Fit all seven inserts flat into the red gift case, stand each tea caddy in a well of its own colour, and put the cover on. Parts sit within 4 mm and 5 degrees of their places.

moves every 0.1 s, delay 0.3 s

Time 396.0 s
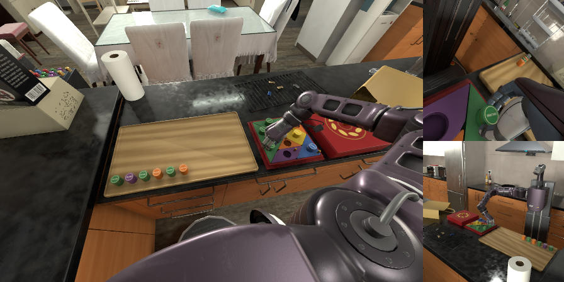C556 R559625332500600498410500457032t513516605i520561606m505561606r492535548l481534544e602555290 E481556

R467483491500495500500r500500504l501499503
R453490488500492500500e492497515
R441494484500490500500r500499503e486497524
R433495482500489501500r500500502l500500501
R429496480500488501500l500500502
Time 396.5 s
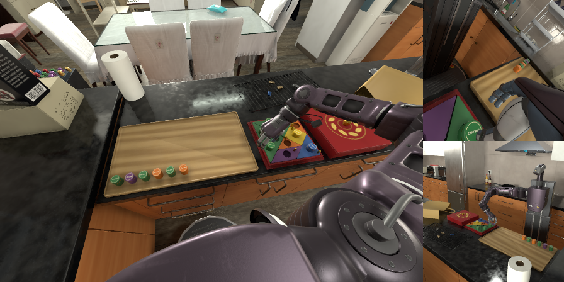C556 R546618329501600499413500450046t512510605i520569606m505569606r492534553l482533548e601555291 E481556

R428497480500488501500r500500501
R428498480500488501500e459502542
R429500480500488501500e452502542
R428501480500488501500e445503541
R428503480501488501500e438505538
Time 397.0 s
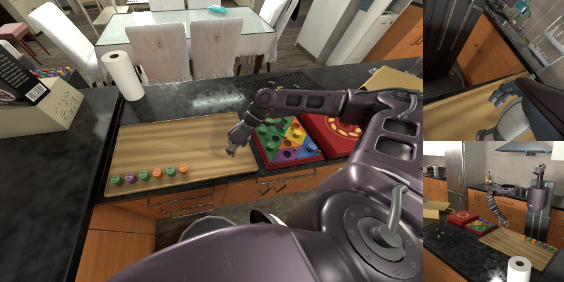C556 R516617320501600499423500436046t512510605i520569606m505569606r492534555l482533550e588555308 E481556

R432504481501489501500e439506531
R437505482501490501500e438505525
R448507485500491501500
R458509488500493500500
R472507491500496500500
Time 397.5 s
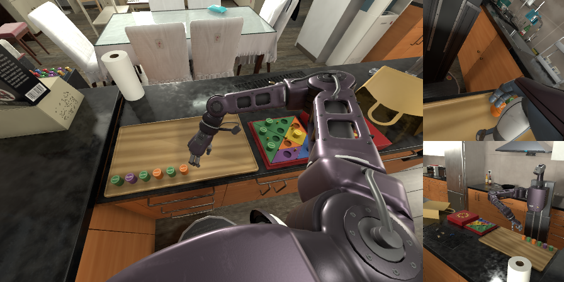C556 R482618311500600500438500421046t512510605i520569606m505569606r492534555l482533550e560556325 E481556

R482505494501497501500
R491502497
hold
hold
hold
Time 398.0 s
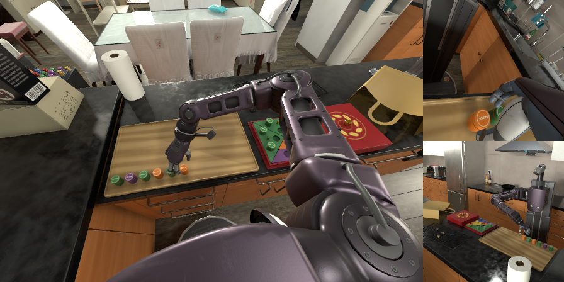C556 R472621308500600500443500418046t512510605i520569606m505569606r492534555l482533550e546559328 E481556

R500506498t500505500i500495500m500495500
R501512498
R501516498t500505500i500495500m500494500
R500514499t500504500i500494500m500494500
R499510499t500504500i500494500m500494500
R499505499t500504500i500494500m500494500
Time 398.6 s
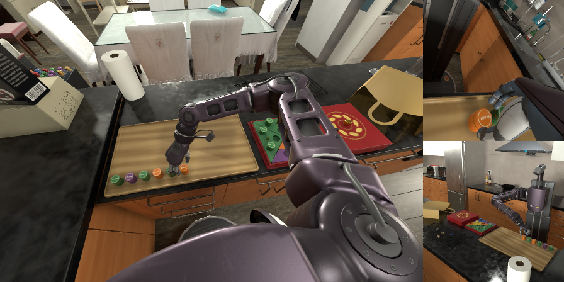C556 R472624307500600500443500418037t513514605i520564606m505564606r492534555l482533550e546561328 E481556

Rt500504500i500494500m500494500
Rt500500499m500499500
Rt500505499i500497499m500498499
R500500499t501511498i499497499m500497498r500500498l500500498
Rt501515497i499495498m500495497
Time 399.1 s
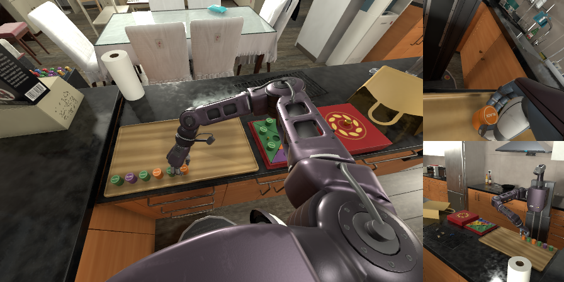C556 R472627307500600500443500418027t513517605i520557606m505557606r492534555l482533550e545563328 E481556

Rt501513497m500495498r500500497l501500498
R499495499t501513497i499493498m500494498l501501498
R499489499r500500498
R499479499m500493498r500500498l500500498e503486501
R501473500500501499500e505482501
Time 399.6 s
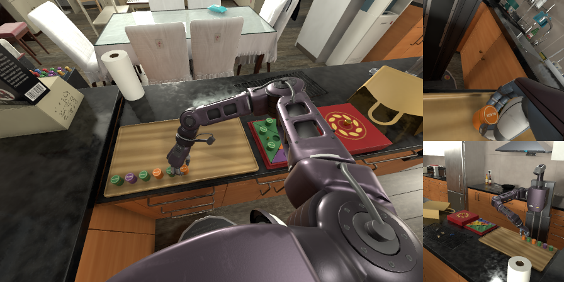C556 R472627307500600500443500418025t513519604i520557605m505557605r492534553l483533547e545562327 E481556

R507471502500504499500r500500498l500500498e512479500
R516475506500508500500
R531483513500515500500r500500498l500501498
R544491519500521500500
R557496524499527500500e569493473
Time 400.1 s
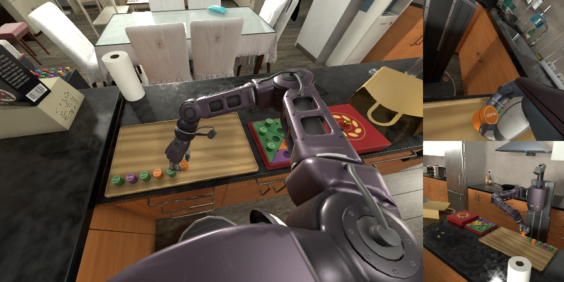C556 R475616309500600500439500421025t513519604i520557605m505557605r492534550l482533545e550555327 E481556

R565496527499531500500r499501499l500501499
R568496529500533499500
R568497529500533499500
R568497530500533499500
R568498529500532499500m500494498r500501499
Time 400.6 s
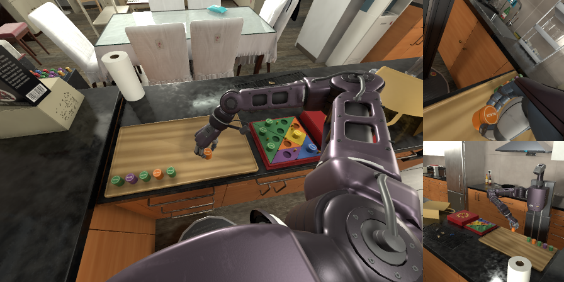C556 R504613322500600500409500459025t513519604i520557605m505557605r491535548l482535543e581553314 E481556

R568498529500532499500
R568499530500533499500
R569500531500533499500
R569501530501533499500
R569501530501533499500e512502470
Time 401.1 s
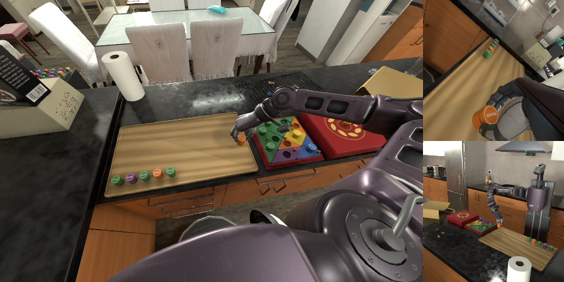C556 R534613335500600499400500506025t513519604i520557605m505557605r491535547l482535543e602553291 E481556

R569501530501533499500e508502477
R568502531500533500500e505502485
R567502531500533500500e502501492
R564504529500532499500e500501498
R559504527501529499500e499501503
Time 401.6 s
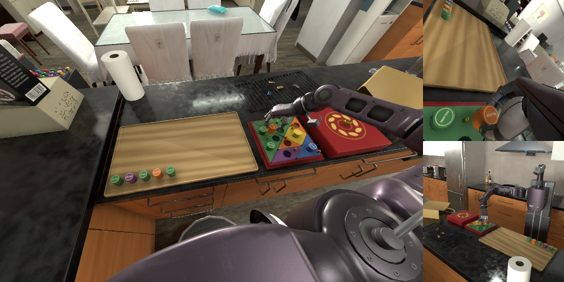C556 R567613350499600500418500557025t513519604i520557605m505557605r491535547l482535543e608552278 E481556

R549507522501524499500
R538509518501519499500
R526508513500513499500
R515505509500508499500
hold
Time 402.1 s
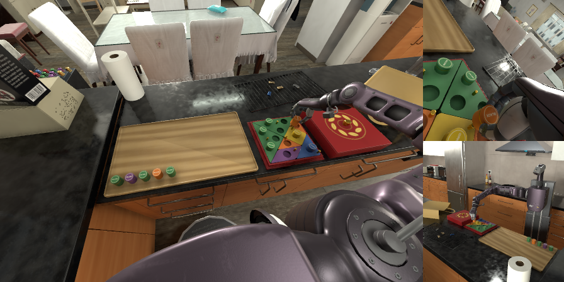C556 R595616362499600500453500588025t513519604i520557605m505557605r491535547l482535543e607553278 E481556

R501501501
R499500500500500499500
hold
hold
hold
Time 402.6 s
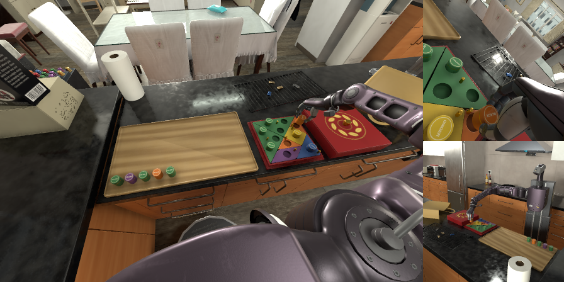C556 R598617363500600500457500590025t513519604i520557605m505557605r491535547l482535543e607553280 E481556

R498499499
R498500500499500500500
R498507502495500501500
R498514504490500502500
R499515504491500502500
R499511503494500501500
R499507500499500500500
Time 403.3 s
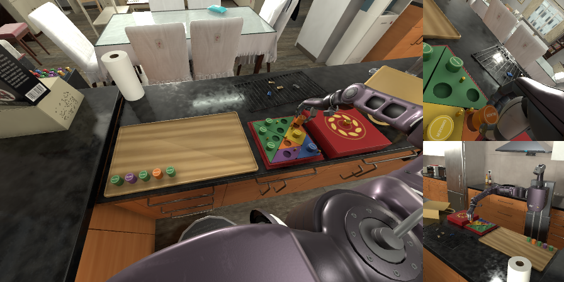C556 R598619364499600496457503590025t513519604i520557605m505557605r491535547l482535543e605553284 E481556

R499503500502500499500
R499502498505500498500
R499503496508500498500
R498504496508500499500
R498504497506500499500
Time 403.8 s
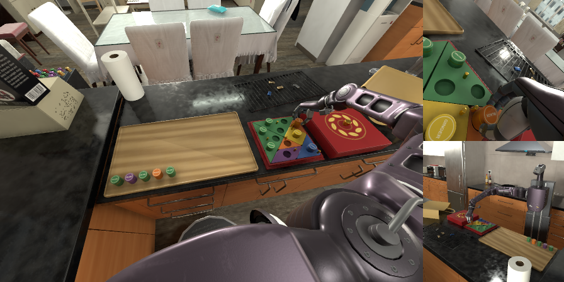C556 R598623365498600491457508590025t513519604i520557605m505557605r491535547l482535543e603554287 E481556

R498503499504500499500
hold
hold
hold
Rt502512497r500501500
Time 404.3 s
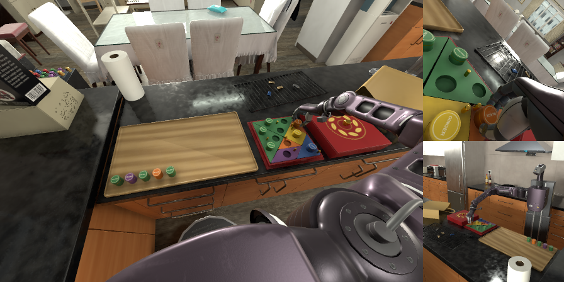C556 R598625364501600500457500590025t513519604i520557605m505557605r491535547l482535543e605554283 E481556

hold
R498499499
R497498500
hold
hold
hold
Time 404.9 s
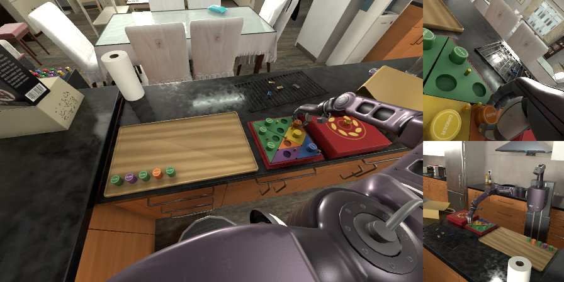C556 R598625364501600501457500590025t513519604i520557605m505557605r492536547l482535543e605554283 E481556

R499500499t501509499i499495499m500495499
R499501499t500503500i500498500m500498500
Rt500499500i500501500m500501500
R499498499t500497500i500503500m500504500
R499495499t500496500i500505500m500506500
R498490499t500491500i500511500m500511500r500498502l500499503
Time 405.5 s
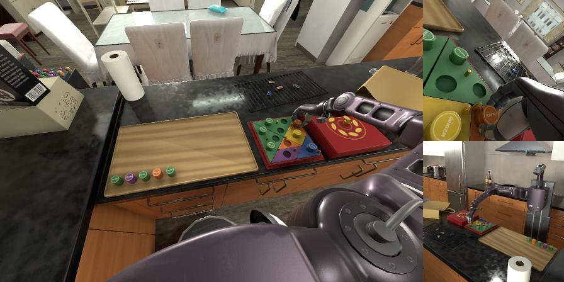C556 R597626364501600501457500590027t513518605i520557606m505557606r492536547l482535543e605554284 E481556

R490484498t499494500i500509500r500498503
R480480496500499500500t499497500m500505500r500498506l500498505
R464483493500498500500i500501500l500499503
R451490490499498500500l500500502
R438496487499497500500r500500502l501500501
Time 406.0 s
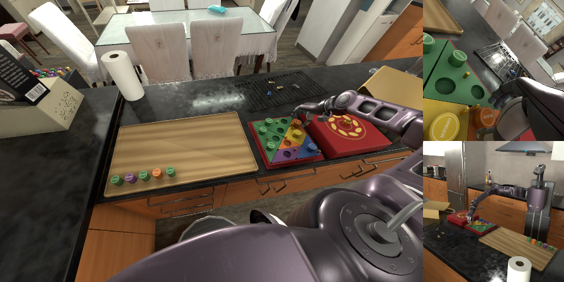C556 R595622364501600501457500590046t513510605i520568606m505568606r492534550l482534545e606553281 E481556

R430497485500496500500l501500502
R426496483500496501500r500500502
R424496482500496501500
R426497481500497501500
R427498479500497501500
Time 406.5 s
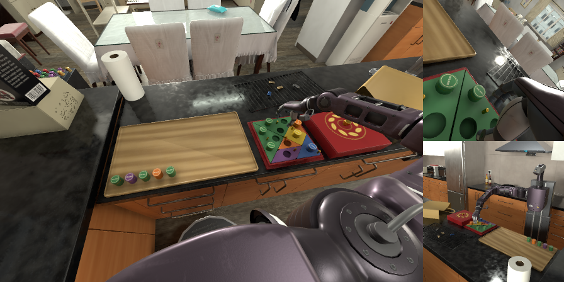C556 R570618358501600500453500588046t512510605i520568606m505569606r492534555l482533549e606553281 E481556

R427498477500496500500
R429499475499496500500e479499537
R429499473500496500500e472498541
R430499471500496501500e468499542
R430501468499496501500e461507543
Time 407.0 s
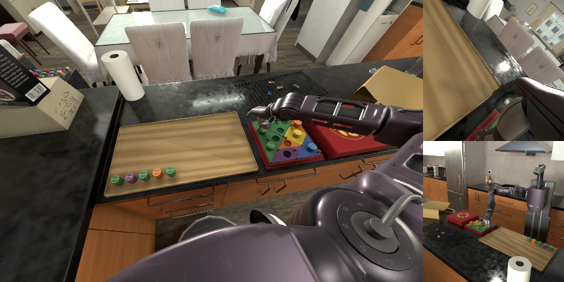C556 R536617349501600501447500585046t512510605i520568606m505569606r492534556l482533550e600555294 E481556

R431501466499497501500e453510544
R432502464500497500500e446511544
R434502462500496500500
R434502460500496500500e430510537
R435502459500496500500e421499533
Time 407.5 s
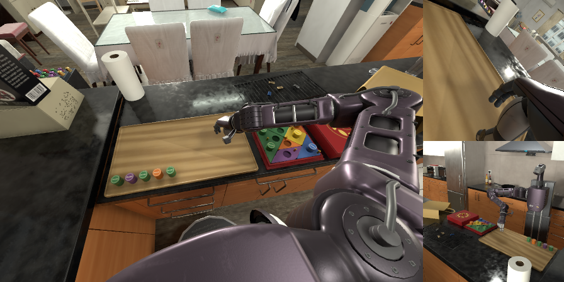C556 R503617334500600500443500582046t512510605i520568606m505569606r492534556l482533550e580557314 E481556

R439503460500496500500e416487526
R444504462e415480517
R453505468500497500500e425480507
R464507475e440482501
R476506483500498501500e459488498
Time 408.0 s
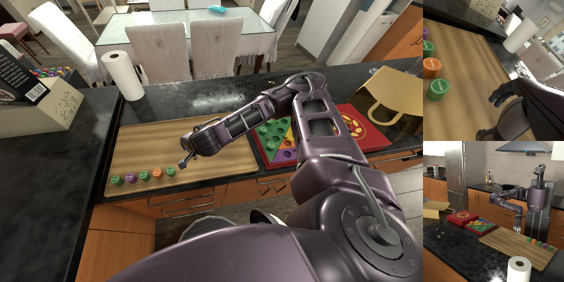C556 R473618316500600500438500578046t512510605i520568606m505569606r492534556l482533550e542556329 E481556

R485504489e474492497
R492502494
hold
hold
hold
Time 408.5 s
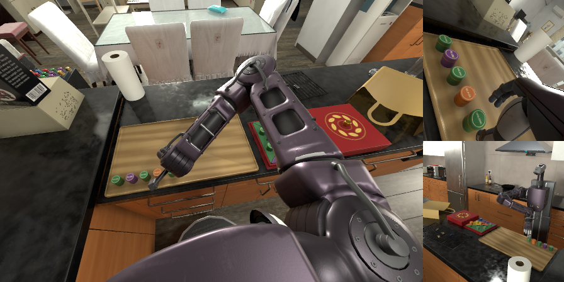C556 R460621306500600500436500577046t512510605i520568606m505569606r492534556l482533550e523551328 E481556

hold
hold
R500500499
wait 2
R500506498t500505500i500495500m500495500e496497500
R501512498500500499500e491498498
R501516498t500505500i500495500m500494500e491501499
R500515499t500504500i500494500m500494500e496507499
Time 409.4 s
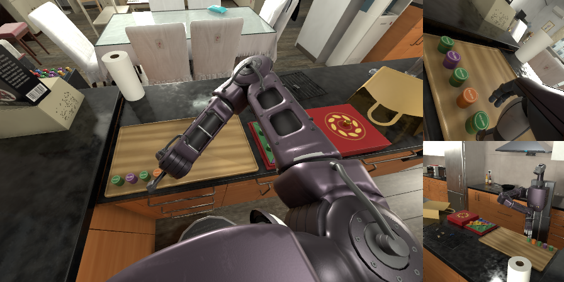C556 R460622306499600500436500577045t512510605i520568606m505568606r492534556l482533550e523551328 E481556

R499510499t500504500i500494500m500494500e498506500
R500506499t500504500i500494500m500494500
Rt500504500i500494500m500494500
Rt500501500i500498500m500499500
Rt500506499i499497499m500498499r500500499
